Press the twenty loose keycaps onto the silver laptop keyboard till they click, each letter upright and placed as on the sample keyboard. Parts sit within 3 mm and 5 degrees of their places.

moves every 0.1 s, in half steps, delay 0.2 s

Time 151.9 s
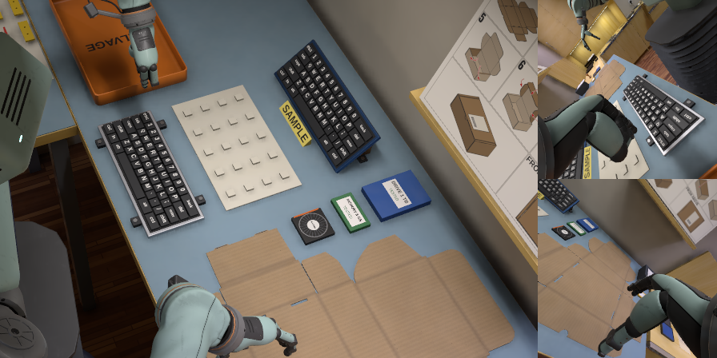C553 R514797393500600500596500526081t513490603i518589604m503590605e471758315 L462818544501600500457501590000t518463568i515459605m505463563e382770564

L497494508
hold
hold
hold
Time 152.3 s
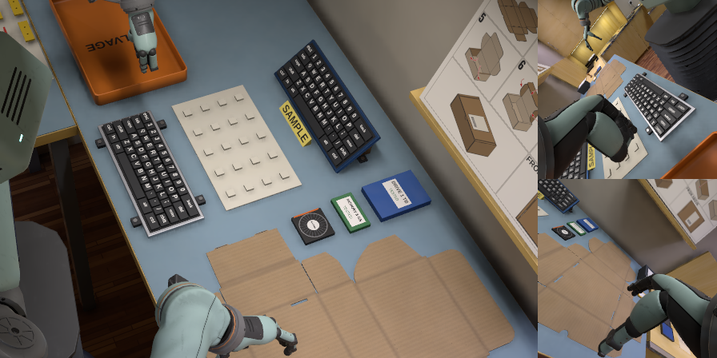C553 R514797393500600500596500526081t513490603i518589604m503590605e471758315 L461816549501600500457501590000t518463568i515459605m505463563e381770564

hold
L496496497
hold
L496498497
L496498497
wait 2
Lt500500502i499498501
Lt499502515i499486503m500499509
Lt497516532i500473504m499491527
Lt496536534i503458500m498467539
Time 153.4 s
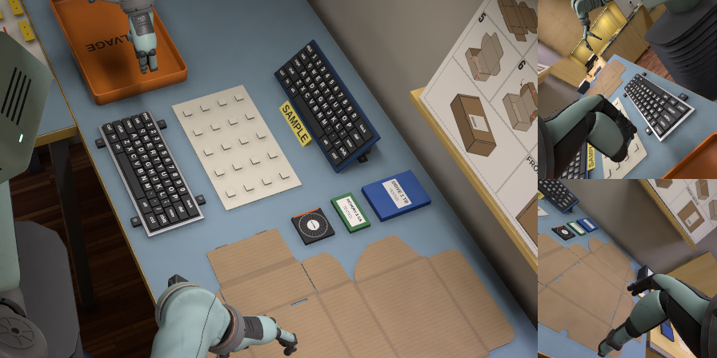C553 R514797393500600500596500526081t513490603i518589604m503590605e471758315 L461816549500600500457500590000t518463569i514459605m505463563e381770564

Lt496545521i503467498m499450532
Lt498533507i503474496m500461517
Lt499519499m500477503
Lm500489500
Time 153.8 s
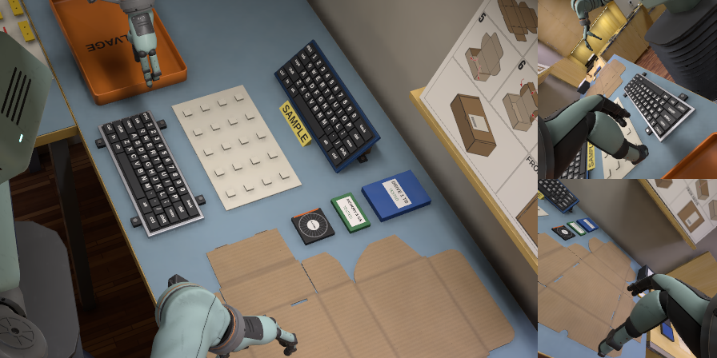C553 R514797393500600500596500526081t513490603i518589604m503590605e471758315 L461816549500600500457500590061t513498605i516421607m503428605e381770564

Lt500504499
hold
hold
hold
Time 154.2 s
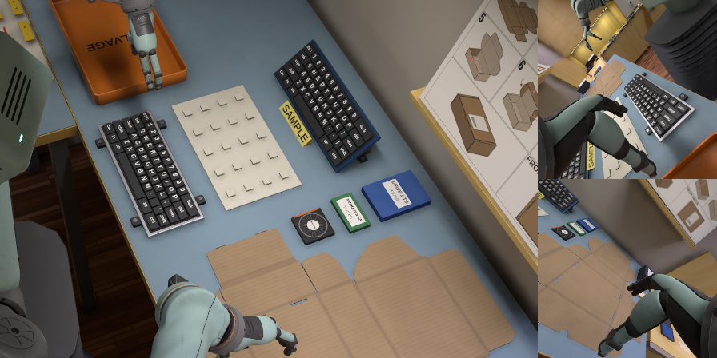C553 R514797393500600500596500526081t513490603i518589604m503590605e471758315 L461816549500600500457500590081t513510603i517412605m503411606e381770564

hold
hold
hold
hold
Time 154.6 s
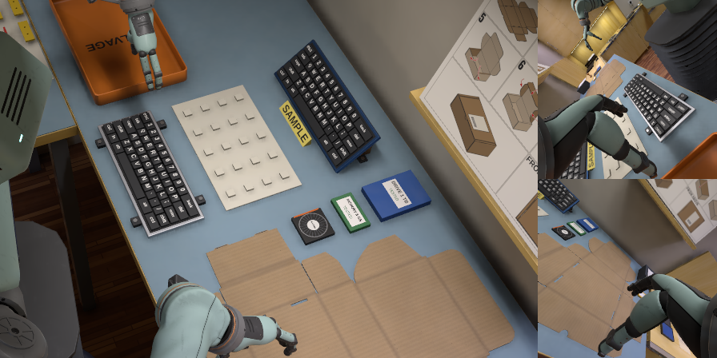C553 R514797393500600500596500526081t513490603i518589604m503590605e471758315 L461816549500600500457500590081t513511603i517412605m503411606e381770564

hold
hold
hold
hold
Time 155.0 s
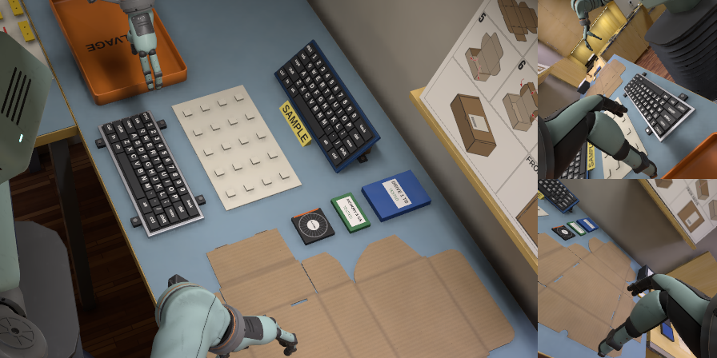C553 R514797393500600500596500526081t513490603i518589604m503590605e471758315 L461816549500600500457500590081t513511603i517412605m503411606e381770564

done
